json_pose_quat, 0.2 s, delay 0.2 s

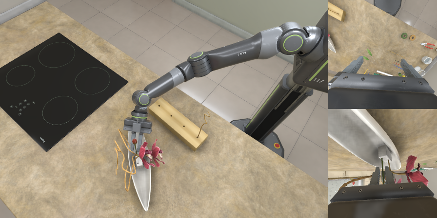R 586 -673 85, 77 17 -62, -20 98 2, 15. L 622 -48 482, 0 0 -100, 0 100 0, 110. Camera 895 -477 979, -50 -14 -85, -34 94 4
{"right": {"position": [0.586, -0.673, 0.085], "rotation": [0.434, -0.086, 0.895, 0.052], "gripper": 0.015}, "left": {"position": [0.622, -0.048, 0.482], "rotation": [0.002, 0.000, -1.000, -0.002], "gripper": 0.110}}

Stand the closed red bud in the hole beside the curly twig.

{"right": {"position": [0.587, -0.673, 0.085], "gripper": 0.012}, "left": {"position": [0.622, -0.048, 0.481]}}
